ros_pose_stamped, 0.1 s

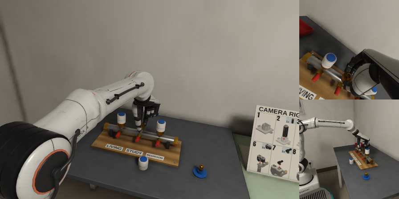R 674 -166 104, 0 -2 -100, 98 -19 1, 27, tips 21 42 176, 34 90 178, 8 89 178, -14 59 80, -31 59 72. Base. Camera -55 -201 595, 90 0 -44, 4 -100 8
pose: {position: {x: 0.6745, y: -0.1662, z: 0.1038}, orientation: {x: 0.771, y: 0.637, z: -0.005, w: 0.008}}
gripper: {position: 0.0268}
thumb: {thumb_x: 0.0214, thumb_y: 0.0415, thumb_z: 0.1763}
index: {index_x: 0.0343, index_y: 0.0903, index_z: 0.1777}
middle: {middle_x: 0.0078, middle_y: 0.0889, middle_z: 0.1779}
ring: {ring_x: -0.0143, ring_y: 0.0595, ring_z: 0.0800}
little: {little_x: -0.0310, little_y: 0.0593, little_z: 0.0724}
base: {forward: 0.0000, left: 0.0000, turn_left: 0.000}

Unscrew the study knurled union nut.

pose: {position: {x: 0.6750, y: -0.1662, z: 0.1032}, orientation: {x: 0.688, y: 0.726, z: -0.001, w: 0.006}}
gripper: {position: 0.0113}
thumb: {thumb_x: 0.0236, thumb_y: 0.0729, thumb_z: 0.1658}
index: {index_x: 0.0313, index_y: 0.0746, index_z: 0.1727}
middle: {middle_x: 0.0077, middle_y: 0.0738, middle_z: 0.1708}
ring: {ring_x: -0.0145, ring_y: 0.0606, ring_z: 0.0794}
little: {little_x: -0.0302, little_y: 0.0588, little_z: 0.0724}
base: {forward: -0.0001, left: 0.0000, turn_left: 0.000}
